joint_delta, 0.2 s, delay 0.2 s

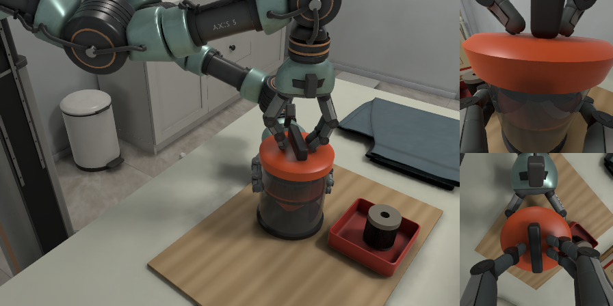R joints 55 -16 52 -10 -107 -12, 646 -86 983, 0 0 -100, 93 38 0, 31, tips 0 -25 146, 12 23 146, -12 23 146. L joints 33 -11 41 72 -58 -9, 643 -81 886, 35 -90 -26, -93 -36 0, 111, tips 0 65 146, 12 -63 147, -12 -63 147. Torso joints 757. Base. Camera 724 -689 1372, -26 78 -57, 95 31 0

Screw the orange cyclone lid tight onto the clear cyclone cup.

R500500498501502501487t500507500i500494500m500493500 L501500498501500499485t500466501i500529502m500532502 B500500500
